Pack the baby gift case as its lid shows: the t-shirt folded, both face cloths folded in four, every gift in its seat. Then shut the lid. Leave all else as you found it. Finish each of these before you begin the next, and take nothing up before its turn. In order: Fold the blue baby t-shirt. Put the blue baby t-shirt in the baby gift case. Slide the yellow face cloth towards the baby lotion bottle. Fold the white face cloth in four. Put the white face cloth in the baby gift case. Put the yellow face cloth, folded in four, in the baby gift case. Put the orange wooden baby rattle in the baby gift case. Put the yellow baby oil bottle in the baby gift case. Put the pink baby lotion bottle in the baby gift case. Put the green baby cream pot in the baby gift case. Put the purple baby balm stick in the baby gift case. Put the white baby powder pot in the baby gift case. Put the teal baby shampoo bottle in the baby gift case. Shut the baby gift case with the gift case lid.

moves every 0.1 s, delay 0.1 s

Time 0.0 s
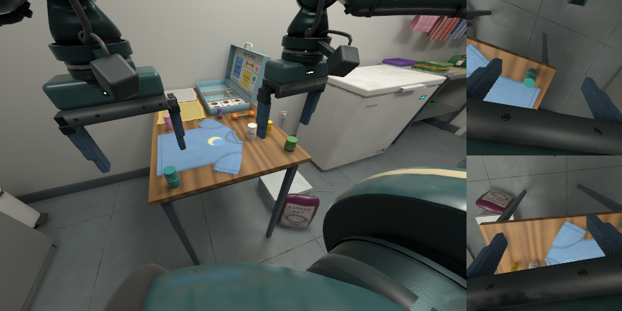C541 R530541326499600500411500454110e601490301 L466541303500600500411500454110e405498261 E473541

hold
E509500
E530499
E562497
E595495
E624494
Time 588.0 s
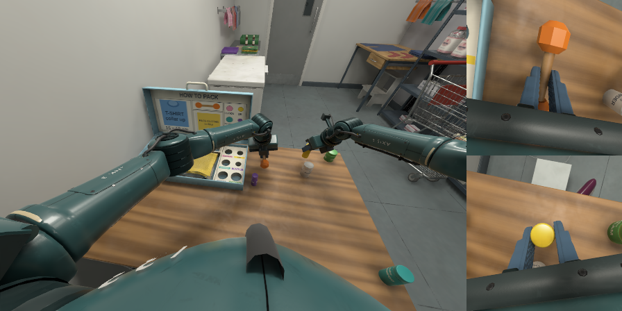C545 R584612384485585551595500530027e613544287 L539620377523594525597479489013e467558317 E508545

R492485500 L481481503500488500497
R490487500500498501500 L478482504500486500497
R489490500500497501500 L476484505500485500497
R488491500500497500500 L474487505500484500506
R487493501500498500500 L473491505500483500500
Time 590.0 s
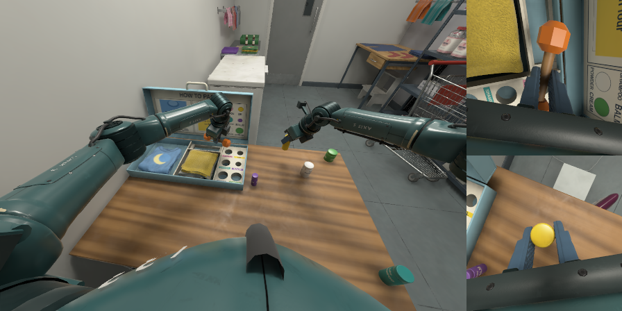C545 R557601384476585547589500546027e605539293 L484609390484594530543479588013e439554321 E508545

R486501500500498501500 L477511511501485500500
R487500500500498501500 L480511510501487500500
R489500500500498500500 L484511508500489500500
R490500500500498500500 L487511507500492500500
R493500500 L491510505500495500500
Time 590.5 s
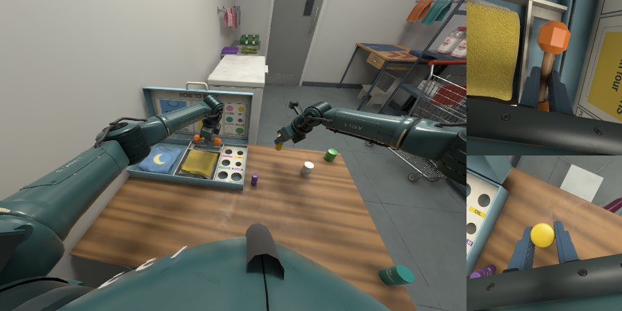C545 R550602384473585546586500550027e602539295 L472615396477594525519479596013e442555321 E508545

R496500500 L496508503500497500500
R497500500 L499506501
L499504501
L500502500
L500501500
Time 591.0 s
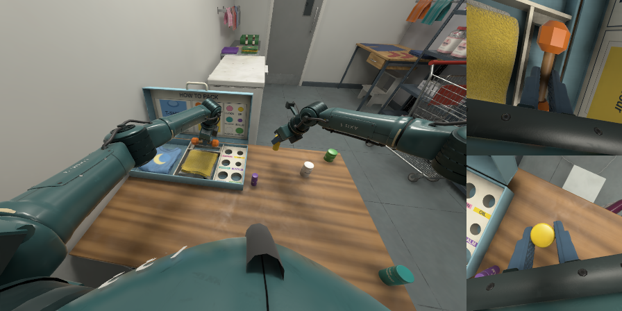C545 R547602384473585545586500551027e601540296 L470619397475594523514480597013e445556321 E508545

L500500500
hold
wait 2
L500501500
L501503500
L501505500
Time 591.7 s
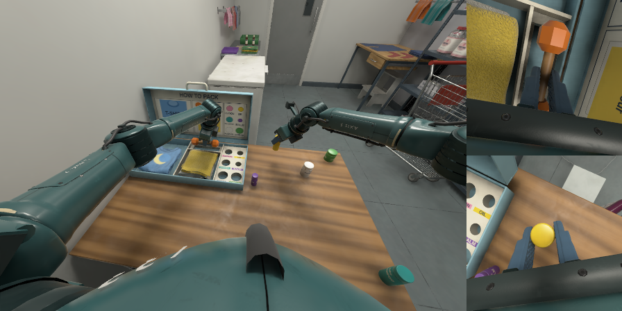C545 R547602384473585545586500551027e601540296 L470620397475594524514479597013e445556321 E508545

L500505501
L500506501500499500500
L500506500
L500505500
L500505501
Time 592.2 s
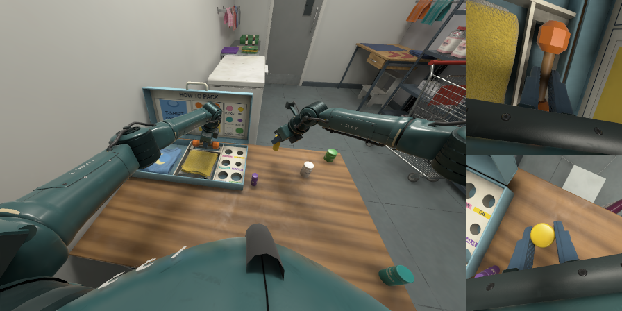C545 R547602384473585545586500551027e601540296 L470623397475594523513479597013e447557320 E508545

L501505500
L501505500
L500505500
L500505500
L499505500
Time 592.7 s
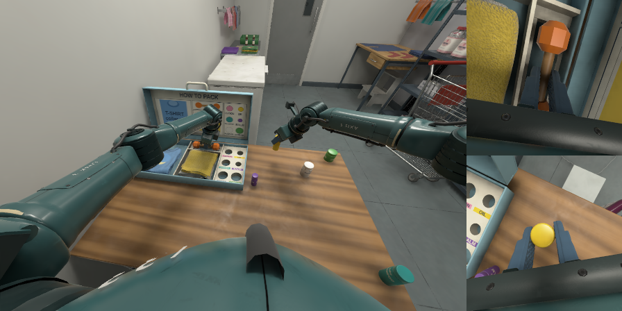C545 R547602384473585545586500551027e601540296 L470625398475594523513479597013e448558320 E508545

L500504500
L500504500
L500504500
L500505500
L500505500
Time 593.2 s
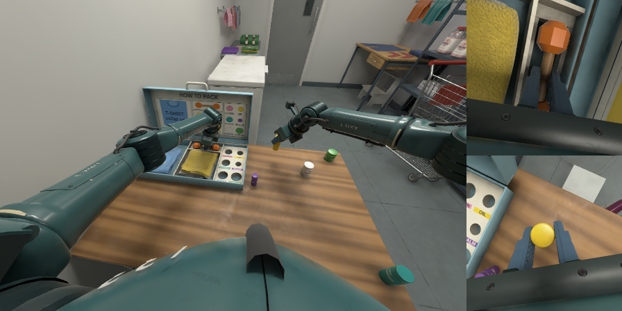C545 R547602384473585545586500551027e601540296 L470628398475594523513479597013e450559320 E508545

hold
L500502500
hold
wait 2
L501500500500500499500
L501501501500500499510
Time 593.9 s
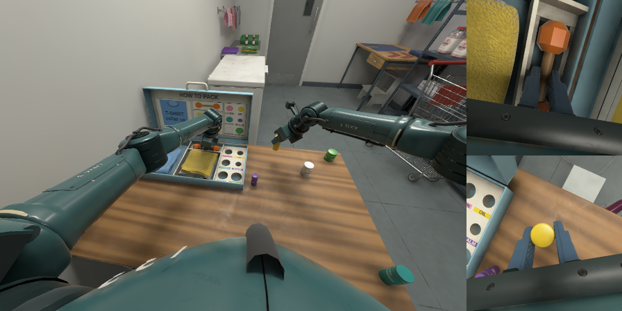C545 R547602384473585545586500551027e601540296 L470629398475594523513479597013e451560319 E508545

L501501501500500500506
L500501501
hold
hold
hold
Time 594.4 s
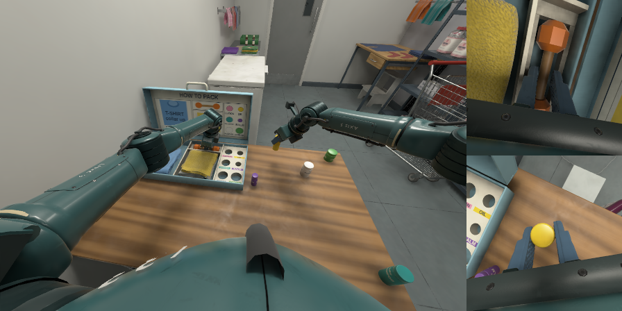C545 R547602384473585545586500551027e601540296 L470630398476594523513479597019e452560319 E508545

R500500500
L499499501
L499496501
L500491500
L500487499
R500500500500500499500 L499485499
R500500500 L500483499
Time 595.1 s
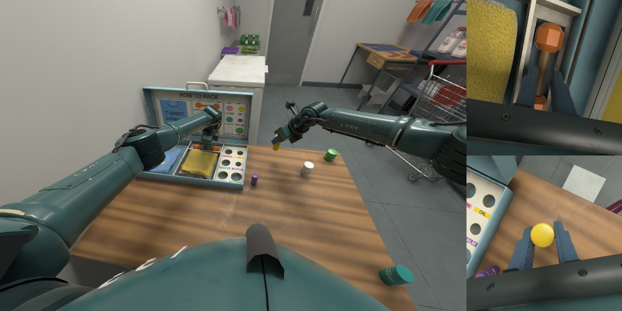C545 R547602384473585545586500551027e601539296 L470625398476594523513479597019e449558320 E508545

R499500500 L499481498500501500500
R498500500500499500500 L499481496499502500503
R496500500 L497480492498504501500
R493500501500499500500 L495479488496508503506
R490499502 L492478482494511504500
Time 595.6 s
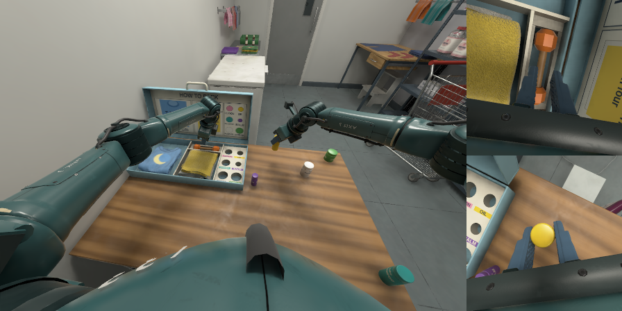C545 R546602384473585545585500552027e600539296 L469615395476594523518481597019e442555321 E508545

R488499502500499500500 L491477477493513505510
R487500502500498500500 L491477475492515506500
R486500502 L493478474492516506500
R486500502501498500500 L496483475494516504500
R487500502 L499487475496517503504
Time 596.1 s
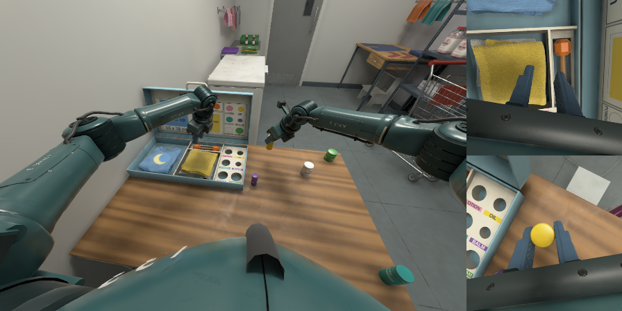C545 R540602385472585544584500554027e596540299 L465603383472594519544496589029e428550320 E508545

R487500502500498500500 L502492475498518502500
R487500502 L506496475499519501500
R487501502500499500500 L508498475499519501500
R488501502500498500500 L509498476500519501503
R488500502 L509498476500519500500
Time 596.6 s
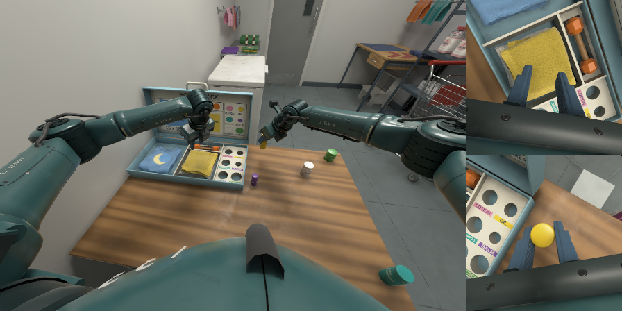C545 R533602386471585544582499557027e591540301 L467599370477594526572499569036e417549316 E508545

R489500502500499500500 L509499476500519500500
R488500502500498500500 L509499476500519500500
R488500502 L510498475500519500504
R487500502500498500500 L510498475500520500500
R487500502 L509498475500520501500
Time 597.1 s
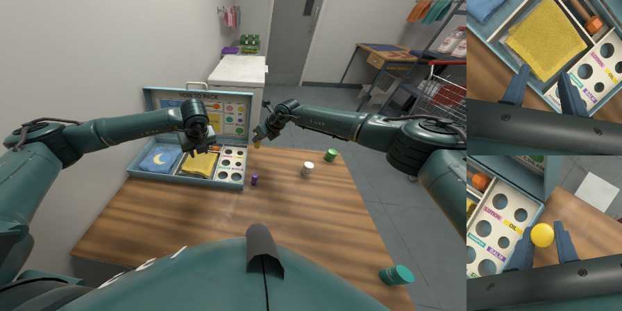C545 R526602387469585542580500559027e586541303 L472598356487593533592499539040e409549312 E508545

R488500502500499500500 L509499475500519501500
R488500502500498500500 L509498475500519500504
R488501502 L510498475500519500500
R488501502501498500500 L510498475500519500500
R489501502 L513499475501519500500
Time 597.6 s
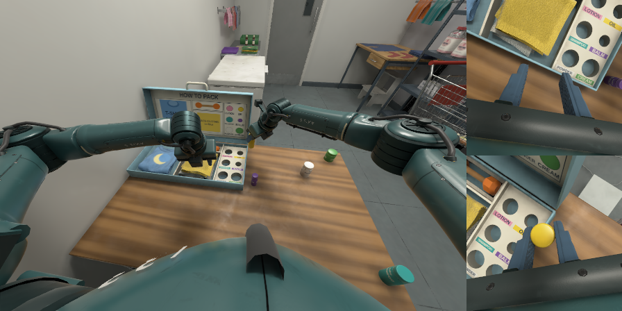C545 R519603388468585541579499562027e581542305 L477597343499593537600500503044e404549309 E508545

R490501502500499500500 L514500475501519500503
R491501502 L518501476501519499500
R492501501500499500500 L521501477502519498500
R493502501 L523502477502519498500
R494502501 L524502476502519499503e507503505
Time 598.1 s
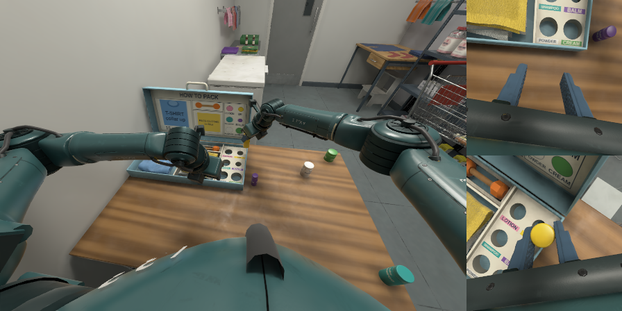C545 R515603389467585541577499564027e576543306 L486597330514592537595498468047e403550308 E508545

R494502501 L525503476502519499500e510501507
R494502501 L525502477502519498500
R494503501 L525502477502519498500
R493502501500499500500 L524502476503519498503
R493502501 L524503476503519498500
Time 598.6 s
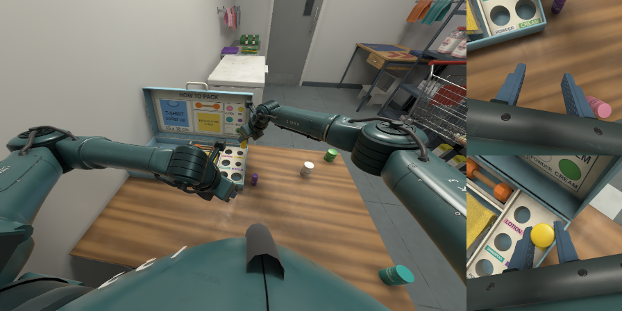C545 R511605389467585541577499564027e572544306 L500599317529590533577498437053e408552311 E508545

R494502501 L524503476502519498500
R494503501 L523503476502518498500
R495503501 L521504476502517499500
R496504500 L518507476501515499500
R497504500 L516509476501513498503e513506504
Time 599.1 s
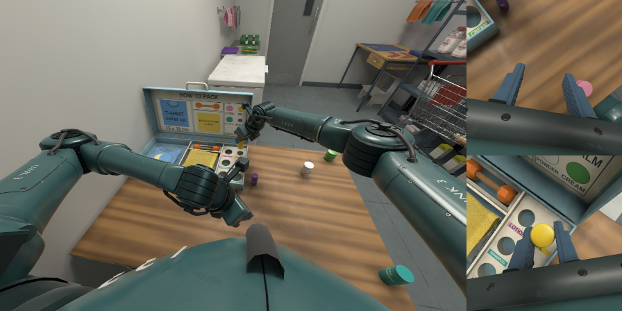C545 R508606390467585541577499564027e569546307 L512600304542587525552500415053e417555314 E508545

R499504500 L513510476501512498500
R499504500 L511511477501510499500
R500505500 L511512477500510499500
R500505500 L511513477500509499500
R500504500 L509511479500508499500
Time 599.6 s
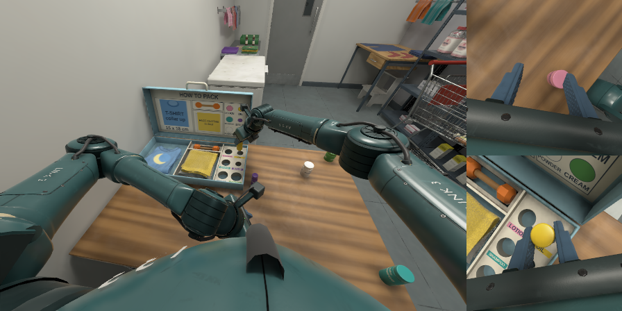C545 R507608390467585541577499564027e567547306 L518606291549586517534500406056e424560316 E508545

R499504500 L507509482500507499500
R499503500 L505507488500505499500
R499502500 L503505493500503500500
L502502496500502500500
hold
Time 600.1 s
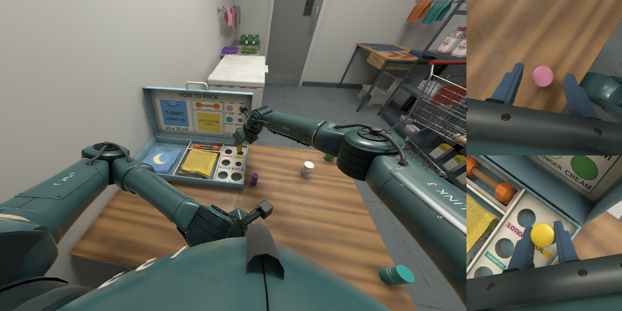C545 R507610390467585541577499564027e566548306 L522610284551585513524500403056e428565315 E508545

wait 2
R501500500 L500501500
R502501500 L500502500
R502503500 L500503500
R502504500 L500504500
R502504500 L500505500
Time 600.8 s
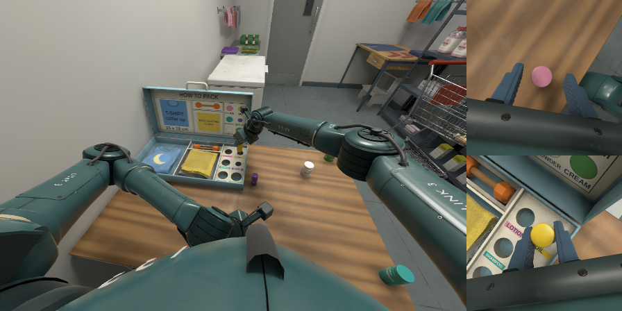C545 R507611390467585541577499564027e567548306 L522611284551585512524500403056e428565315 E508545

R502505500 L500506500
R501505499 L500506500
R500505499 L500506500
R500506500 L500505500
R500506500 L500505500
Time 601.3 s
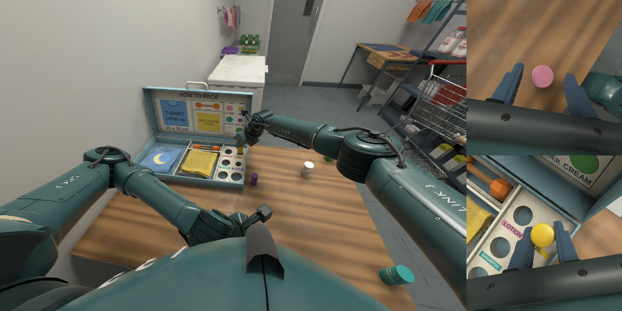C545 R508613390467585541577499564027e567550306 L522614284551585512524500403056e428567314 E508545

R500505500 L500505500
R500505500 L501506500
R500506500 L501506500500500500497e501500500
R500505500 L500505500
R500505500 L500505501
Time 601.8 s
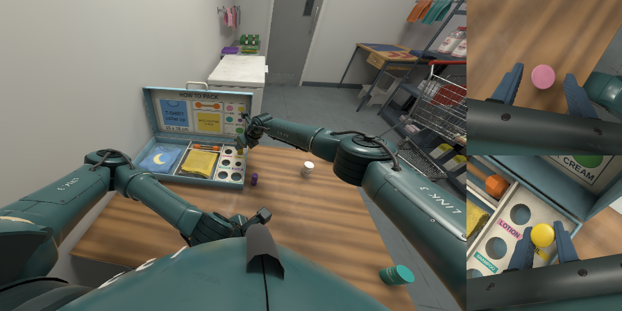C545 R508616390467585541577499564027e566552306 L522617284551585512524500403053e428568313 E508545

R500505499 L500506500
R500506499 L500506500
R500506500 L500505500
R500505500 L500505500
R500505500 L501505500
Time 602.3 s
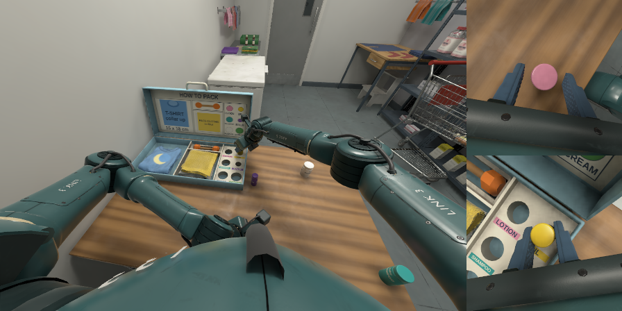C545 R508620390467585541577499564027e565554305 L522620284551585512524500403053e427570313 E508545

R500505500 L501505500
R500504500500499500500 L500504500
R500500500500500500500 L500499500
hold
hold
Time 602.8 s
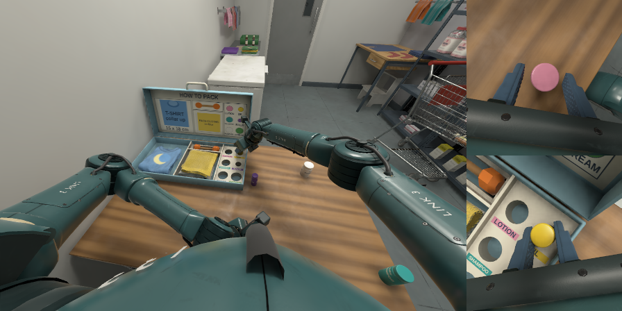C545 R508621390466585541577499564027e564554305 L522622284551585512524500403053e427571312 E508545

hold
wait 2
R500500500500499500510 L500500500500500500496
R500500500500499500509
hold
L499500500500500500496
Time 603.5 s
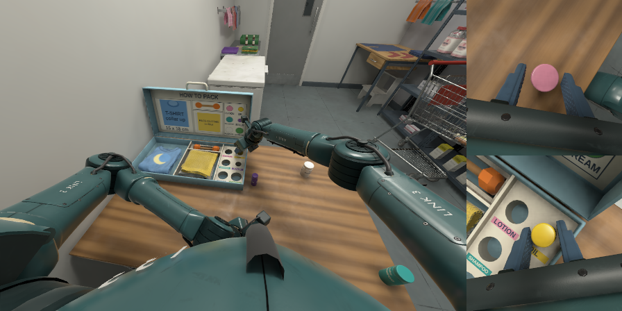C545 R508621390466585541576499565036e564554305 L522621284551585512524500403049e427570312 E508545

hold
L500500500500500500496
hold
L500500500500500500496
hold
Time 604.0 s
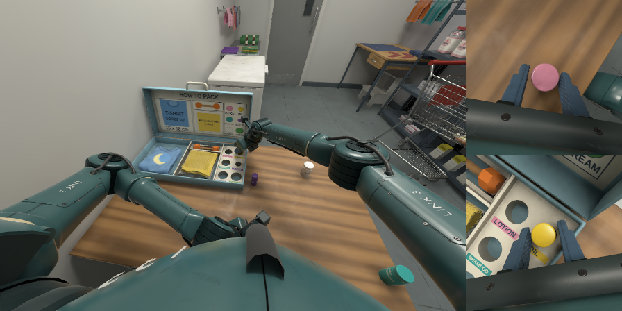C545 R508621390466585541576499565036e564554305 L522621284551585512524500403041e427570312 E508545

L500500500500500500496
hold
L500500500500500500496
hold
L500500500500500500496
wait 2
R500498500 L500498500
R500496500 L500497500
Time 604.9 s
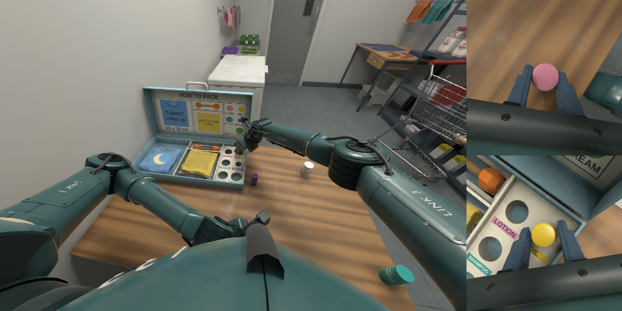C545 R508621390466585541576499565036e564554305 L522621284551585512524500403033e427570312 E508545

R501492499 L500494500
R501489499 L500491501
R502486499 L500488502
R502484498500500500503 L499486503
R504483498 L498483505500499500500
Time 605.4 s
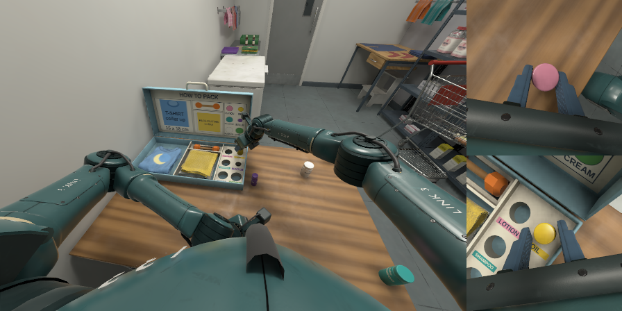C545 R508616389466585541576499565036e567551306 L522617284551585512524500403033e427569313 E508545

R506483498500500500504 L497481509
R508485497 L496480514500498500500
R511486496500501500500 L495479519500497500500
R515488496500502500500 L493481524500497500500e486478503
R519490496500502500505 L492483529500496500500e482477502
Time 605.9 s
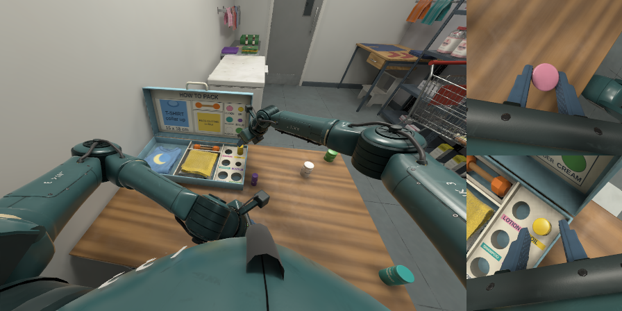C545 R512608388467585541577499564040e574546306 L520607290551585514527500404033e424562315 E508545

R523492496499503500500 L491486534501496500500
R526492495499505500500 L490488537501496500500
R529492495500506501500 L488492540500495500500
R532493495500506501505 L488494543500495500500
R534494495500507500500 L488495544500495500500
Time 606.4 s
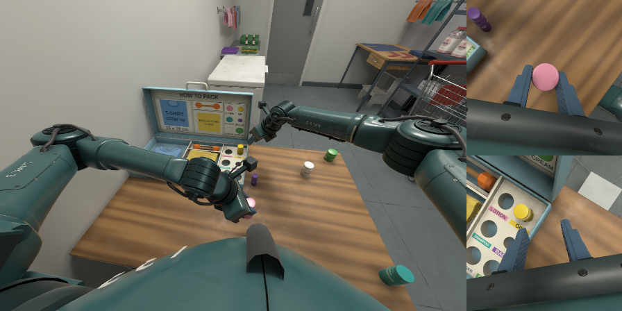C545 R525603385469585543581500558045e587542303 L515600308549585518534500406033e414552314 E508545

R533494495500507500500 L487495544500495500500e486488495
R533494495500507500500 L487496543500495500500e489489496
R534494496500507500505 L488496544501495500500e492492497
R535496496499507500500 L489497543501495500500e495496498
R537498497499508500500 L489498544501495500500e499496500
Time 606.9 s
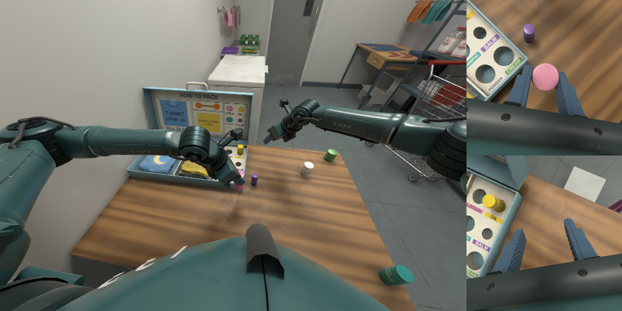C545 R543599383475585547588500547055e600538297 L508598332548585522542500409033e407547312 E508545

R539499498500508500500 L490499544500495500500e500497501
R540501498500508500504 L491500543500495500500e504497503
R542502499500508500500 L492500542500496500500
R543502500500508499503 L492501542500496500500
R543503501500509499500 L492501542501496500500
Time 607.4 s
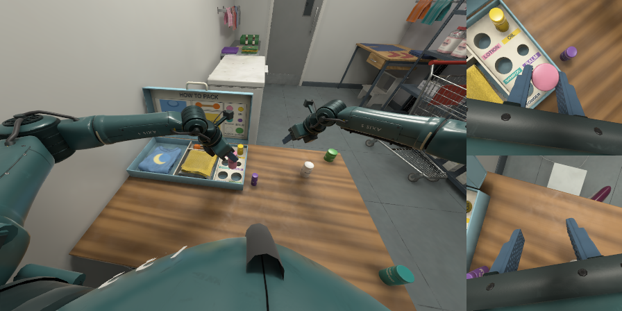C545 R564599382482585550594500534059e610537290 L503598355546585526550500413033e408545313 E508545

R542503500500509500500 L492502541501495500500
R540504500500508500500 L494502538500496500500
R538504501500507500503e507500494 L494503534500496500500
R534505502500507500500 L495504528501497500500
R531505502500507500500 L496505523501498500500
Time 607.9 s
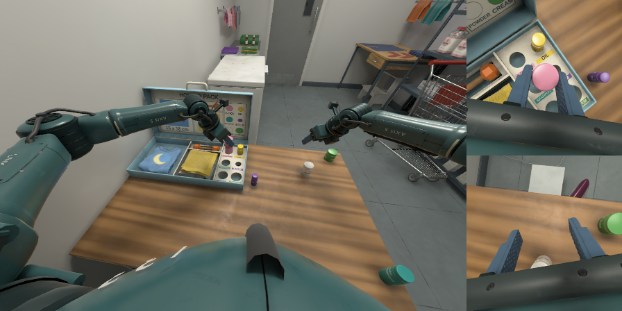C545 R586601382490585552598500519065e616538284 L500599376544585529556499417033e415546316 E508545

R528506502500506500500 L497506519500498500500
R526506503500506499500 L499507515500498500500
R525506503500506499500 L499508512
R523507503500505500503 L499508510500499500500
R521507503500504500500 L499507509
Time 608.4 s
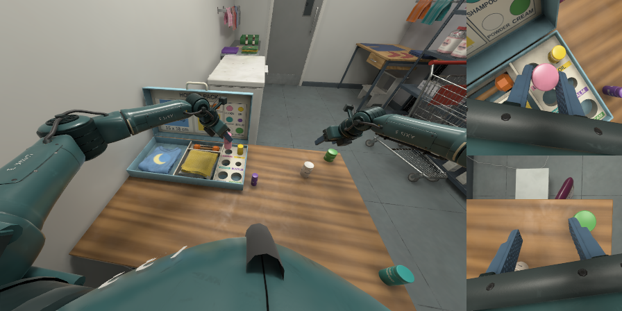C545 R601604384496585553600500508065e617540283 L499603386543585531559500419033e420548318 E508545

R519507502500504500500 L500507507500499500500
R517506502500504500500 L500507505
R515506502500504500500 L499507503
R513505502500503500500 L499507501
R511505502500502499500 L500506500
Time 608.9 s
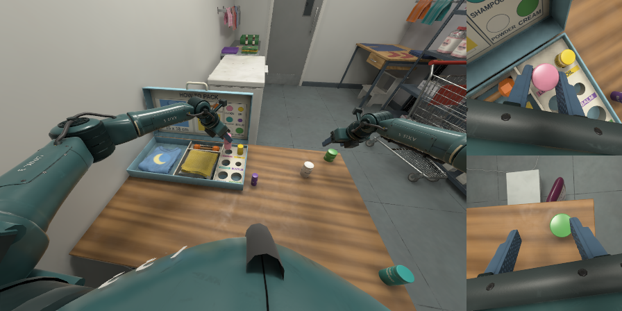C545 R611608386500585553600500500068e616543284 L498606390542585531560500420033e423550318 E508545

R509505501500502499500 L500505500
R507504501500502500500 L500504500
R506503500 L500503500
R504502500 L500502500
hold
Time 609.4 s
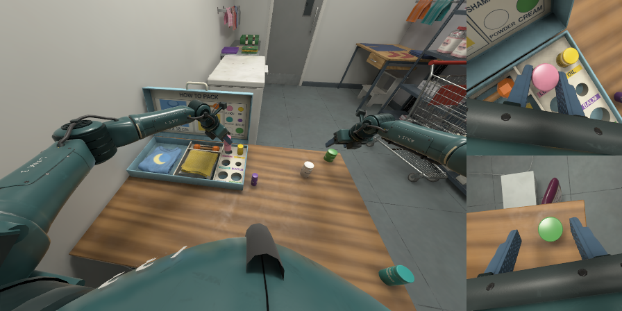C545 R616610386502585553600500497068e615544285 L498609390542585531560500420033e424551318 E508545

hold
hold
L501500500
R500501500 L501501500
R500503501 L501502501
R500505501 L501504501
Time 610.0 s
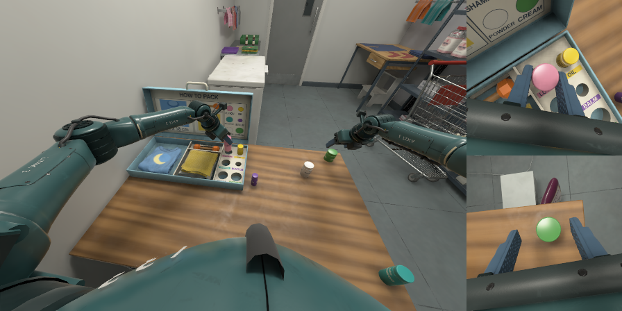C545 R616610386502585553600500497068e615545285 L498610390542585531560500420033e424552318 E508545

R500505501 L502504501
R500505500 L501504501
R500505500 L500504501
R500505501 L500505500
R500505501 L501504500
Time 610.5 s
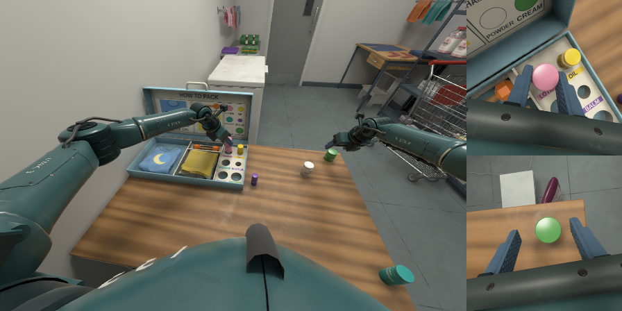C545 R617613387502585553600500497068e614546285 L499612390542585531560500420033e425553318 E508545

R500505501 L500504500
R500505500500501500497 L500504500
R500505500 L500505500
R500505500 L500505500
R500505500 L500504500
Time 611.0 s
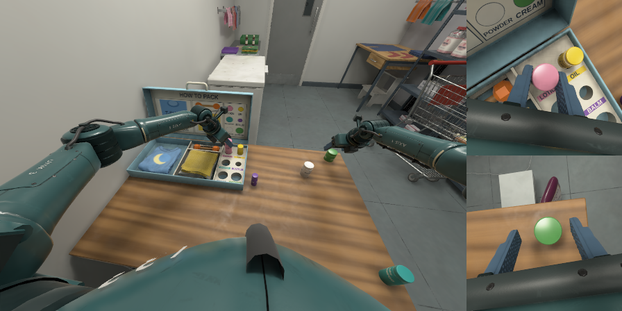C545 R617616387502585553600500496068e613548286 L499614390542585531560500420033e426554318 E508545

R500505501 L500504500
R500505501 L500504500
R500505501 L500505500
R500505500 L500504500
R501505500 L500504500
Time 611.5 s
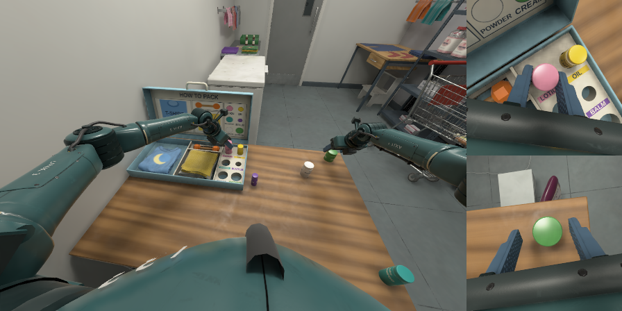C545 R617618387502585552600500496065e611549287 L499617390542585531560500420033e426555318 E508545

R501505500 L500504500
R500505501501500500497 L500505500
R500505501 L500504500
R500505500 L500504500
R500505500 L500504500
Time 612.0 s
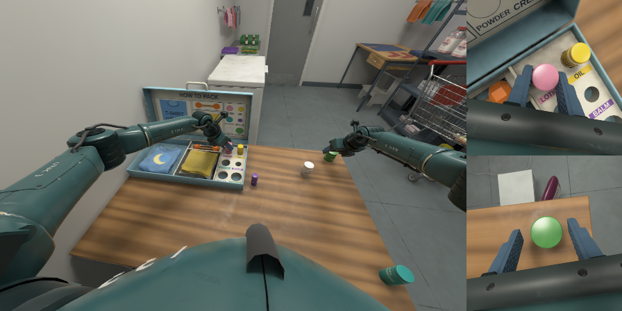C545 R617621388502585553600500496062e610551287 L499619390542585531560500420033e427556318 E508545

R500504501 L499504500
R500504501 L500503500
hold
R500500500 L500500500
hold
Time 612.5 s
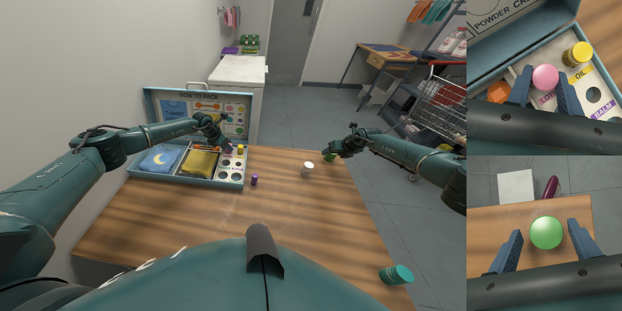C545 R617623388502585553600500496062e609553288 L499620391543585531560499420033e427557318 E508545

hold
hold
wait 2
R500500500500500500496 L500500500500500500510
hold
R500500500500500500496
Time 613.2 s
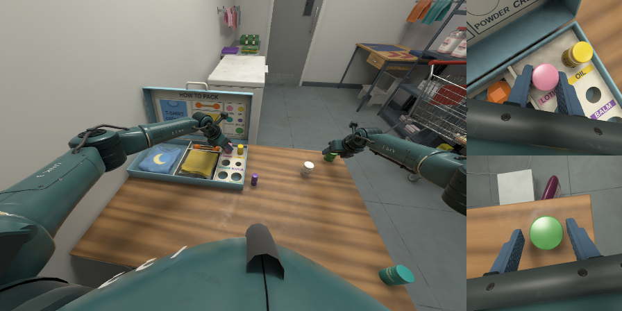C545 R617623388502585553600500496058e610552288 L499620390543585531560499420033e427557318 E508545

hold
R500500500500500500496
hold
R500500500500500500496
hold
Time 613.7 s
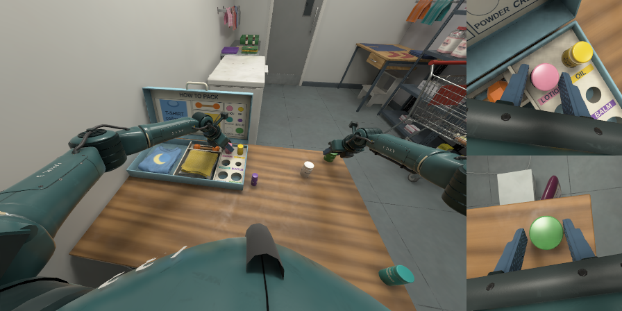C545 R617623388502585553600500496047e610552288 L499620390542585531560499420043e427557318 E508545

R500500500500500500496
hold
R500500500500500500496
hold
R500500500500500500496
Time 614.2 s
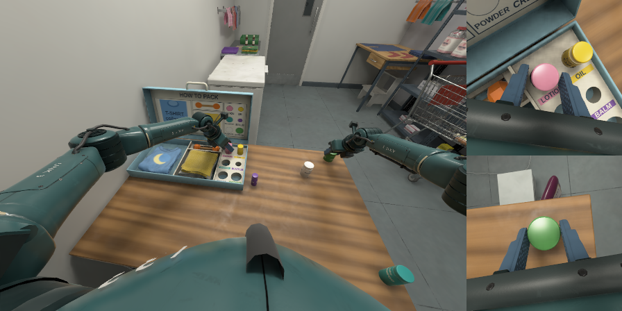C545 R617623388502585553600500496041e610552288 L499620390542585531560499420043e427557318 E508545

hold
R500500500500500500506
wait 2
R500499500 L500498500
R500496500 L499496499
R501492500 L499493499
R501490500 L499490499
R500487500500499500500 L499486499
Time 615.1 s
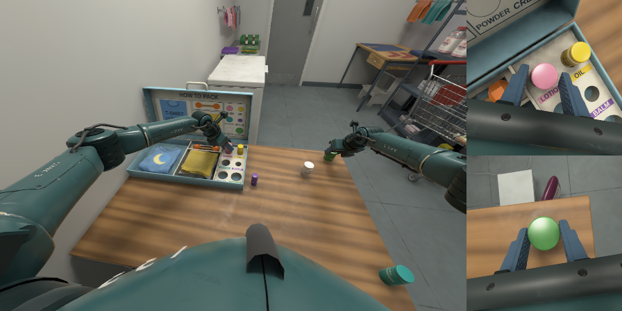C545 R617621388502585553600500496040e610551287 L499619390542585531560500420043e426556318 E508545

R499483499 L499484498500500500503
R497480498500497500500 L499482495
R495479497500494500500 L500482492
R492478496500491500500 L502484489500501500500
R489479495499489500500 L505487487500502500500
